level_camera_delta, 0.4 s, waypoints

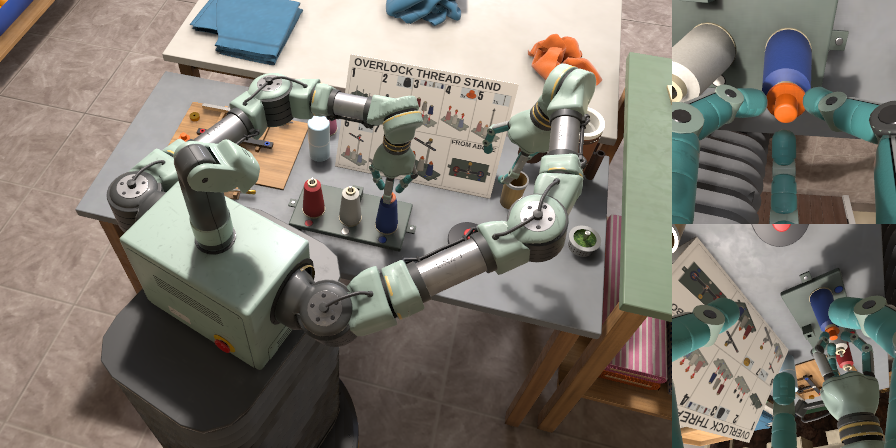R 347 1017 897, -27 96 12, -92 -22 -33, 67, tips 0 -41 147, 36 21 147, -36 21 147. L 116 1166 942, -4 100 -2, 95 4 30, 28, tips 0 23 146, 19 -11 146, -19 -11 146. Base. Camera 1321, -1 81 59, 100 1 0

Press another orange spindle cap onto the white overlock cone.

R500500501t500500500i500500500m500500500 L361483562500500500507t500502501i503498501m496498500 B500500500
